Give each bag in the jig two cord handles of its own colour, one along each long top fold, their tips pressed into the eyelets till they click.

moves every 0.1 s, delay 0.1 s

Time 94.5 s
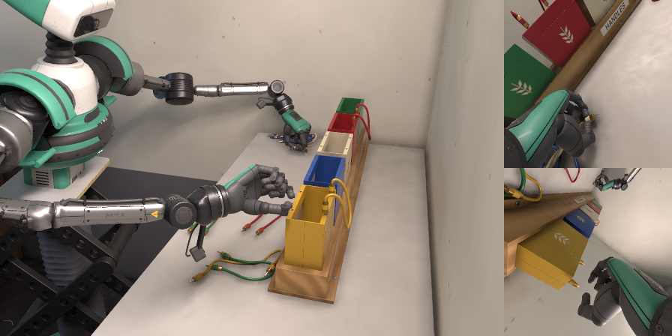C525 R519606445598502482518496598011t518529606i518565608m506543574r490540566l478539559e390586403 L535659629500600500425500567000t517464605i519444607m506456564r490459557l478459552e436607636

L492491474r500499499l500499499
L491491471
L490493470
L490495471
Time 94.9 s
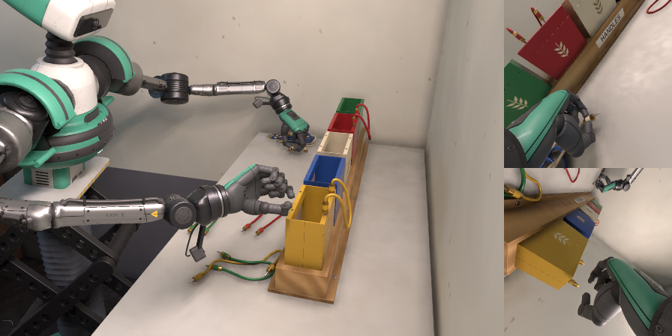C525 R519606445598502482518496598011t518529606i518565608m506543574r490540566l478539559e390586403 L531655617500600500425500567000t517464605i519444607m506455563r490458556l478458551e431608639

L491495471
L491495471
L490495471499500500500
L490496471
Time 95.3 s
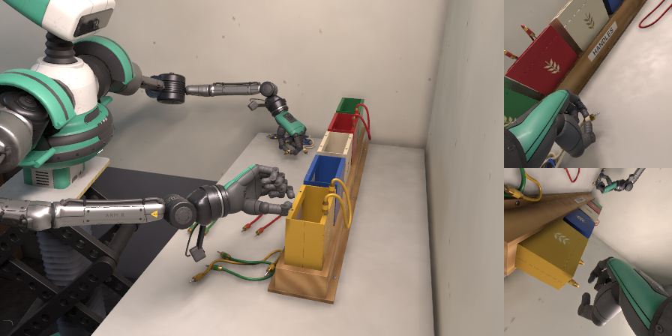C525 R519606445598502482518496598011t518529606i518565608m506543574r490540566l478539559e390586403 L528654607500600500425500567000t517464605i519444607m506455563r490458556l478458551e429608641

L490496471
L491496470
L490497470e501499500
L490497471
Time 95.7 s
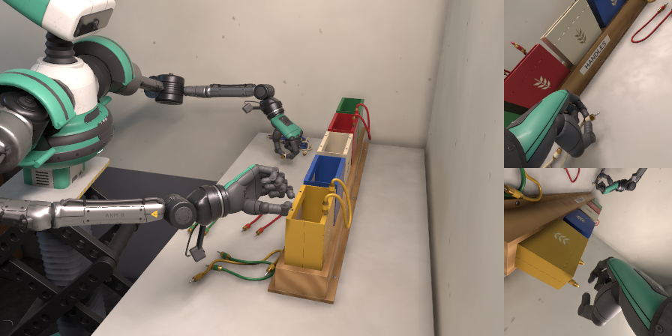C525 R519606445598502482518496598011t518529606i518565608m506543574r490540566l478539559e390586403 L524652594500600500425500566000t517464605i519444607m506455563r490458556l478458551e429609641

L491496472
L491497470
L490497470
L490497471
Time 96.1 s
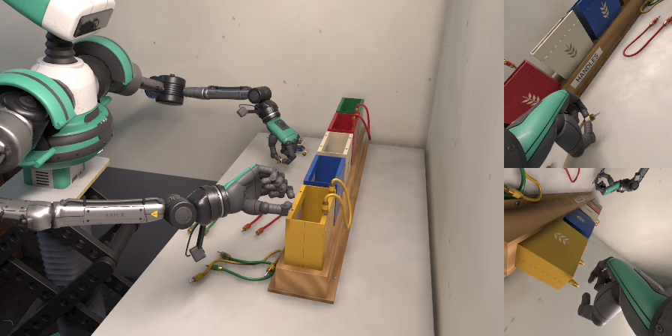C525 R519606445598502482518496598011t518529606i518565608m506543574r490540566l478539559e390586403 L520651582500600500425501566000t517464605i519444607m506455563r490458556l478458551e430610639

L490497471
L490498471
L491498472
L492498475
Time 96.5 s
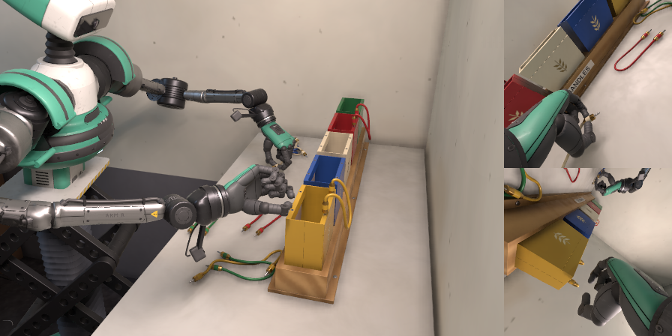C525 R519606445598502482518496598011t518529606i518565608m506543574r490540566l478539559e390586403 L516650570500600500425501566000t517464605i519444607m506455563r490458556l478458551e432612636

L494498481
L495499487
L497499492
hold
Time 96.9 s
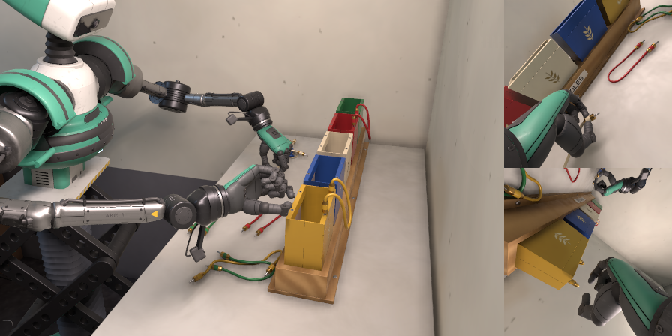C525 R519606445598502482518496598011t518529606i518565608m506543574r490540566l478539559e390586403 L514650562500600500425501566000t517464605i519444607m506455563r490458556l478458551e433613634

L500499498
hold
hold
hold
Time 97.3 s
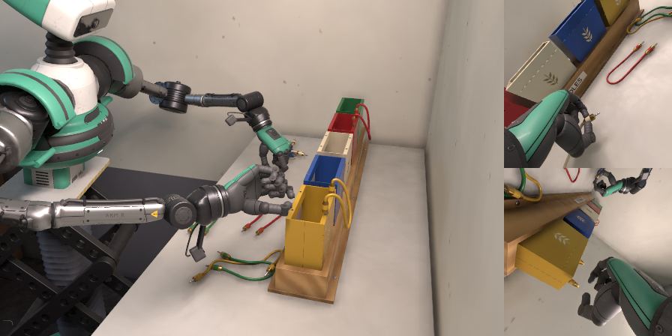C525 R519606445598502482518496598011t518529606i518565608m506543574r490540566l478539559e390586403 L514650562500600500425501566000t517464605i519444607m506455563r490458556l478458551e434614634

L500491500
L500481500
L500470499500502497500
L500464498501505495500
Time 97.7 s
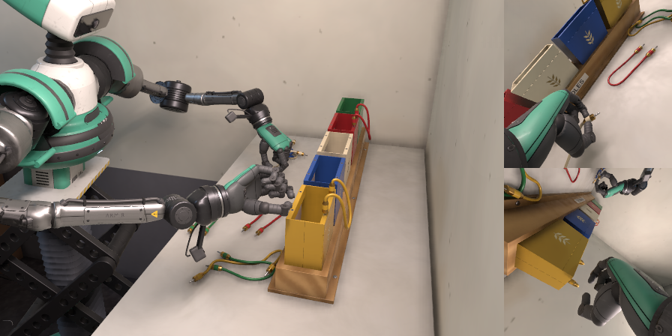C525 R519606445598502482518496598011t518529606i518565608m506543574r490540566l478539559e390586403 L514645562501600499425501567000t517464605i519444607m506455563r490458556l478458551e435612634

L500463498501509491500
L500467498501512488500
L500470498501513486500
L501470497500514486500
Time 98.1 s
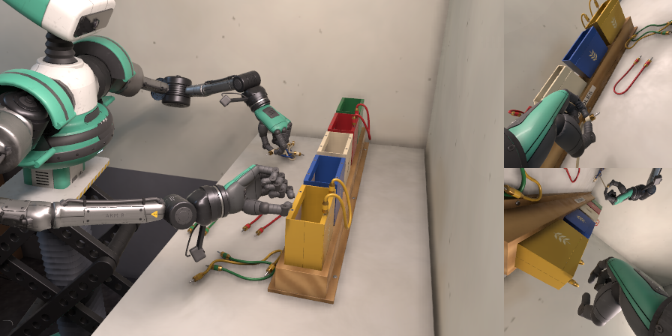C525 R519606445598502482518496598011t518529606i518565608m506543574r490540566l478539559e390586403 L515630561515599500436510576000t517464605i519444607m506455563r490458556l478458551e435608636

L501471496501514486500
L502472496501513486500e499491506
L502472496500513486500
L502473496500513487500
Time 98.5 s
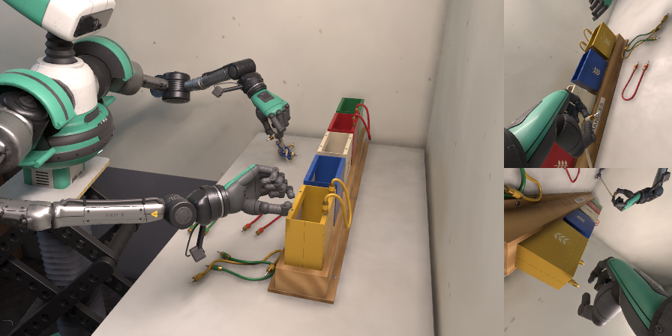C525 R519606445598502482518496598011t518529606i518565608m506543574r490540566l478539559e390586403 L516618559535594497455520587000t517464605i519444607m506455563r490458556l478458551e434605639

L502477496500511489500
L502482497501508491500
L501488498500506494500
L501493499500504496500
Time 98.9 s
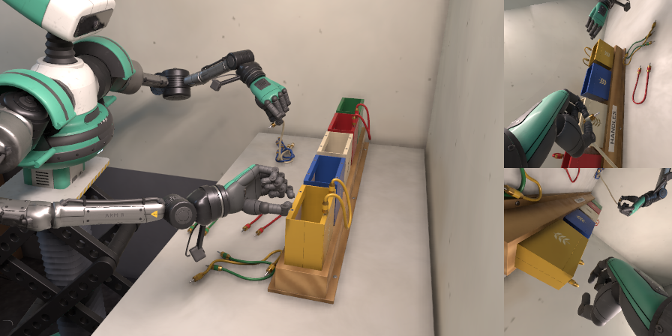C525 R519606445598502482518496598011t518529606i518565608m506543574r490540566l478539559e390586403 L517609557548587492472524593000t517464605i519444607m506455563r490458556l478458551e435604639

L500497500500502498500
L500498500
hold
hold
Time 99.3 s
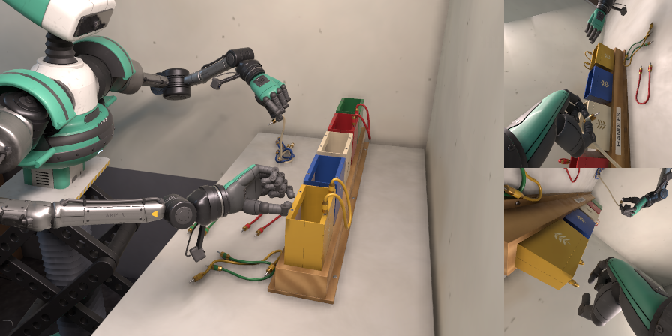C525 R519606445598502482518496598011t518529606i518565608m506543574r490540566l478539559e390586403 L518607557550586490475525594000t517464605i519444607m506455563r490458556l478458551e434604639

hold
hold
Lt503488495i503513492r500499499
hold
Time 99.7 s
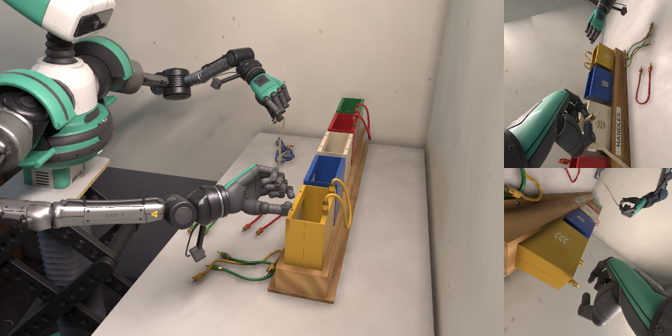C525 R519606445598502482518496598011t518529606i518565608m506543574r490540566l478539559e390586403 L518607557550586490475525594000t517464605i519444607m506455563r490458556l478458551e435604639

hold
hold
hold
hold
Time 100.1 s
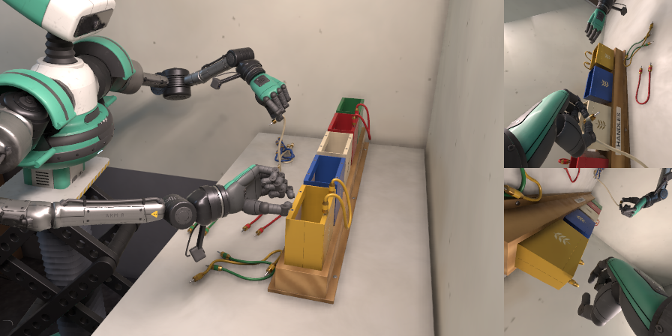C525 R519606445598502482518496598011t518529606i518565608m506543574r490540566l478539559e390586403 L518607557550586490475525594000t518464606i519444607m506455563r490457556l478458551e435604639

hold
hold
hold
hold
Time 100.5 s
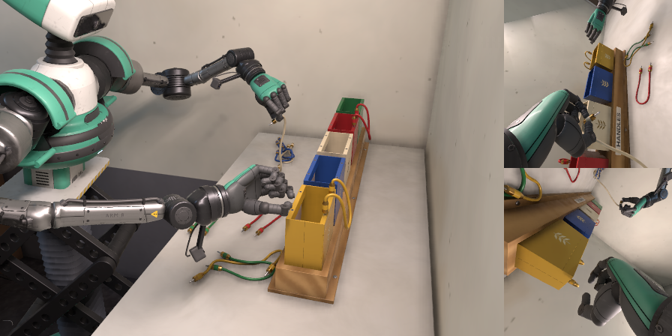C525 R519606445598502482518496598011t518529606i518565608m506543574r490540566l478539559e390586403 L518607557550586490475525594000t518464606i519444607m506455563r490457556l478458551e435604639

hold
hold
hold
hold
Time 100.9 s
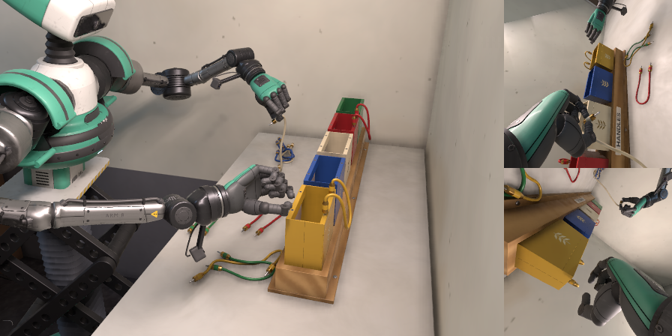C525 R519606445598502482518496598011t518529606i518565608m506543574r490540566l478539559e390586403 L518607557550586490475525594000t518464606i519444607m506455563r490457556l478458551e435604639

hold
hold
L501494499500503497500
L502488497500506494500
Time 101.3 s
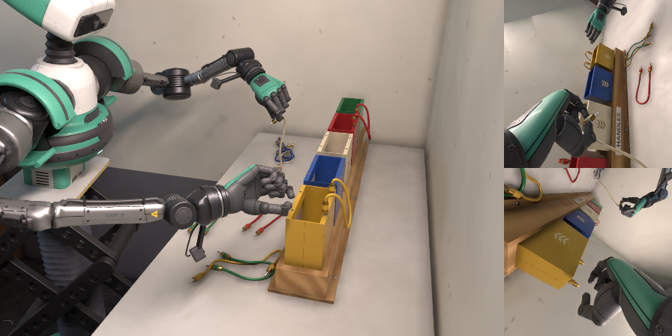C525 R519606445598502482518496598011t518529606i518565608m506543574r490540566l478539559e390586403 L518607557550586490475525594000t518464606i519444607m506455563r490457556l478458551e435604639

L503481496500509490500
R500500502 L504477495501511487500
R499499511500498500500 L504474494501513486500
R498498523500496501500 L505473494501513486500
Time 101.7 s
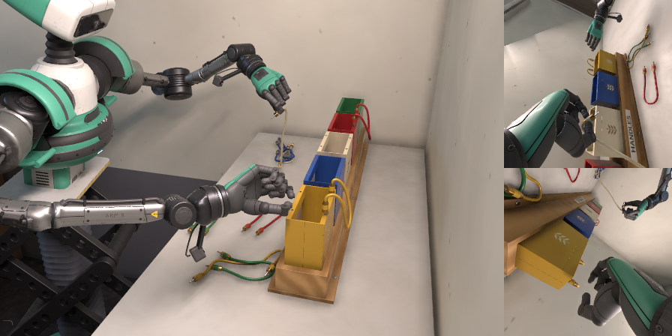C525 R519606446598502482518496598011t518529606i518565608m506543574r490540566l478539559e390586403 L519599555561578483493526596000t518464606i519444607m506455563r490457556l478458551e436603638

R498496537499493501500 L505473495500513486500
R498496548499492501500 L505474495500513487500
R498495553499491501500 L506474495501513486500
R498496554499490502500 L506475494501513486500
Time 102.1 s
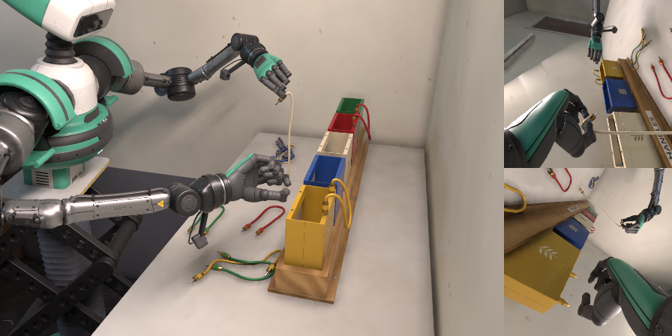C525 R518605462600503492509497600011t518529606i518565608m506543574r490540566l478539559e396590405 L522587552571565471516525596000t518464606i519444607m506455563r490457556l478458551e440603634

R498494554499490501500e521527511 L506474494501513486500
R498494554499491501500e521538516 L506474495500513486500
R498496553500491502500e523536519 L506474495500513486500
R500494552500491501500e527526519 L506474495501513486500
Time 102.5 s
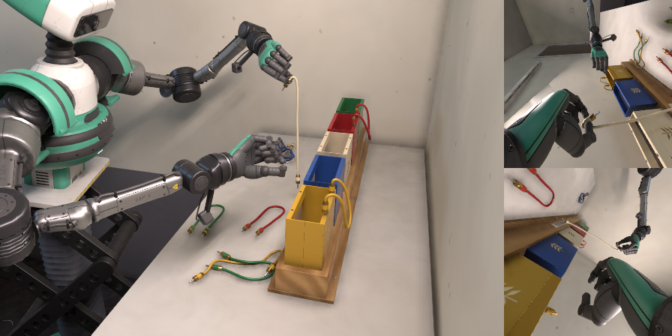C525 R518604485600505505495499600011t518529606i518565608m506543574r490540566l478539559e405603411 L525576549576550458538518591000t518464606i519444607m506455563r490457556l478458551e445601629

R500495553499490501500e529520520 L506475495501513486500
R501495553499490501500e531516522 L507475494501513486500
R502494553499491501500e532511524 L507473495501513486500
R502496553499491502500e533508526 L506474495501513486500
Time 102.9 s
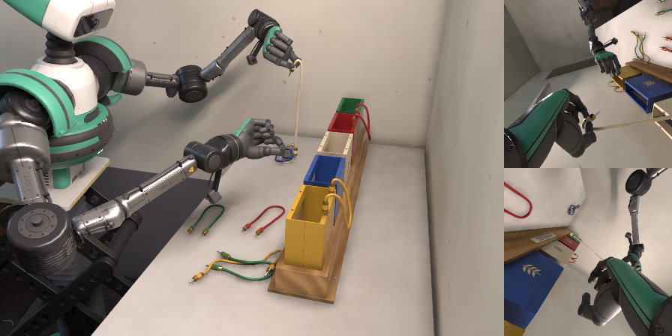C525 R518602508598507518482499598011t518529606i518565608m506543574r490540566l478539559e417611420 L527565546575536444558507582000t518464606i519444607m506455563r490457556l478458551e451598622

R504496553499490502500 L506473495501513486500
R506496551499490501500 L507475494501512487500
R508496542500492501500 L506478495500510489500
R509497532500494501500 L504484496500508491500
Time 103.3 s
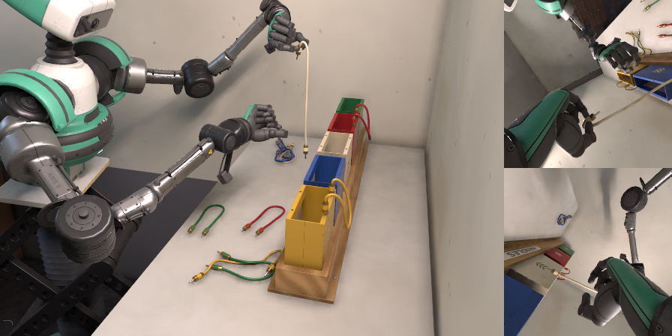C525 R520600530595509531469500595011t518529606i518565608m506543574r490540566l478539559e431611432 L530554544569523431572493570000t518465606i519444607m506455563r490457556l478458551e457591614

R509498520500496501500 L502488498500506494500
R508498512500497500500 L501492498501504496500
L501495499
R501499501 L500498499500500499500
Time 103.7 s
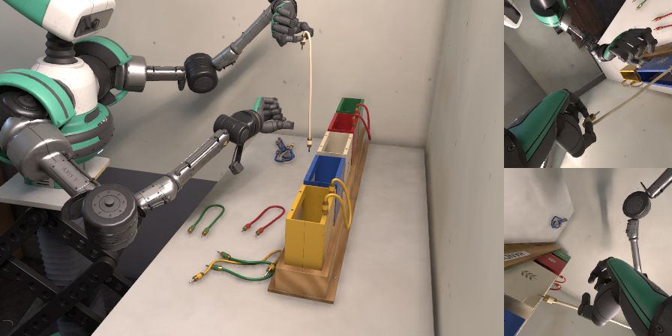C525 R524600538593510536463500593011t518529606i518565608m506543574r490540566l478539559e435610437 L531549542565518426576486563000t518465606i519444607m506455563r490457556l478458551e459587611

hold
hold
L500500501
hold
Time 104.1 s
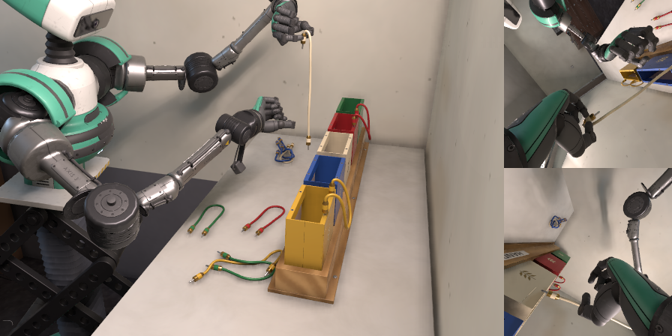C525 R524600538593510536463500593011t518529606i518565608m506543574r490540566l478539559e435610437 L531549542565517426576486564000t518465606i519444607m506455563r490457556l478458551e459587611

hold
hold
hold
hold
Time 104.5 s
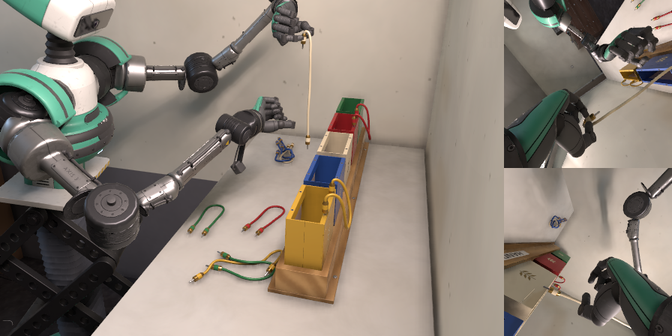C525 R524600538593510536464500593011t518529606i518565608m506543574r490540566l478539559e435610437 L531549543565517426576486564000t518465606i519444607m506455563r490457556l478458551e459587611

hold
hold
hold
hold
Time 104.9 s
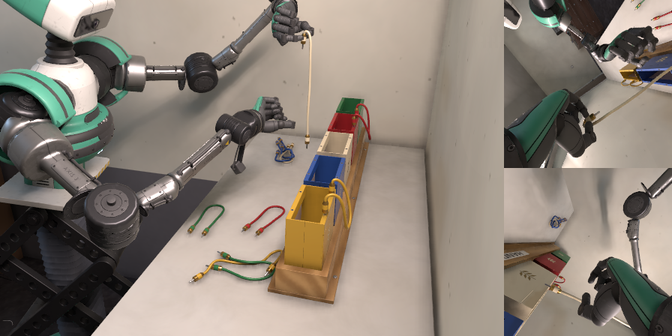C525 R524600538593510536464500593011t518529606i518565608m506543574r490540566l478539559e435610437 L531549543565517426576486564000t518465606i519444607m506455563r490457556l478458551e459587611

hold
hold
hold
hold
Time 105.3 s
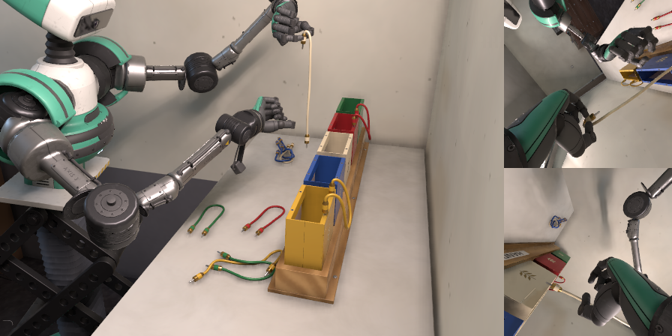C525 R524600538593510536464500593011t518529606i518565608m506543574r490540566l478539559e435610437 L531549543565517426576486564000t518465606i519444607m506455563r490457556l478458551e459587611

hold
hold
hold
hold
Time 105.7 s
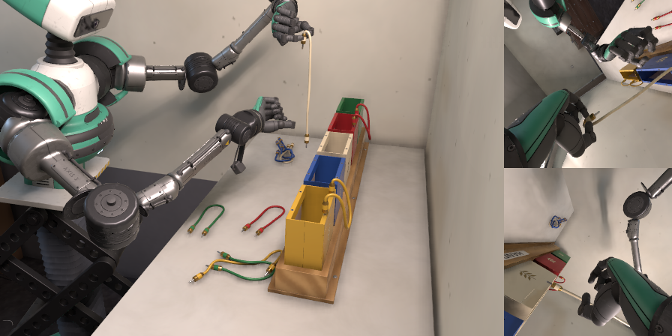C525 R524600538593510536464500593011t518529606i518565608m506543574r490540566l478539559e435610437 L531549543565517426576486564000t518465606i519444607m506455563r490457556l478458551e459587611

hold
hold
hold
hold
hold
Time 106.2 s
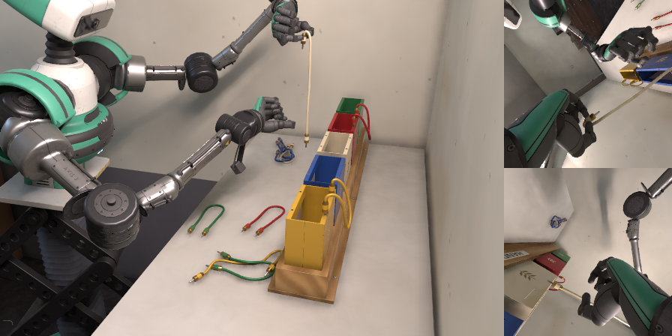C525 R524600538593510536464500593011t518529606i518565608m506543574r490540566l478539559e435610437 L531549543565517426576486564000t518465606i519444607m506455563r490457556l478458551e459587611

hold
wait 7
R506506501500500499500
R512513503500500498500 Lt501488494
R515517504500500498500
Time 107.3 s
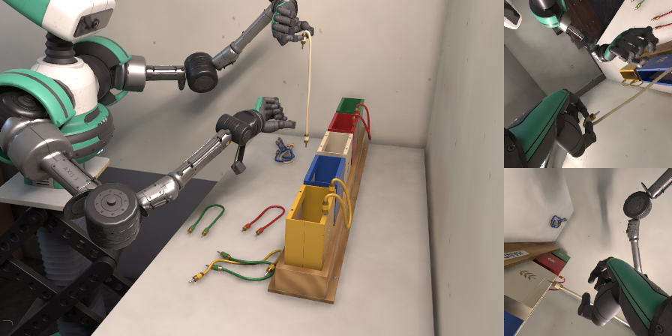C525 R525601538593509536464500593011t518529606i518565608m506543574r490540566l478539559e436611438 L531549543565517426576486564000t518465606i519444607m506455563r490457556l478458551e459587611

R515516505500500498500
R516516505500500497500
R516515505
R514512504
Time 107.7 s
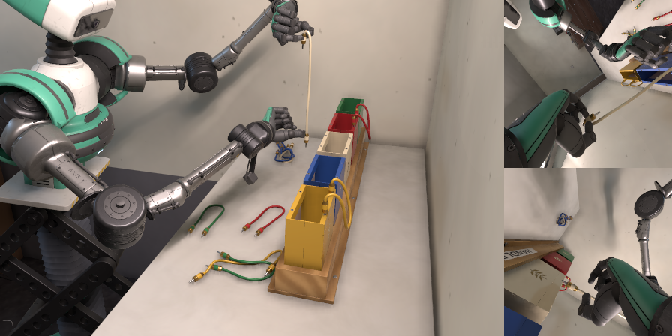C525 R532608540593506536464501593011t518529606i518565608m506543574r490540566l478539559e437616445 L531549543565517426576486564000t518465606i519444607m506455563r490457556l478458551e459587611

R512509504
R509505503
R505503502
R503501501
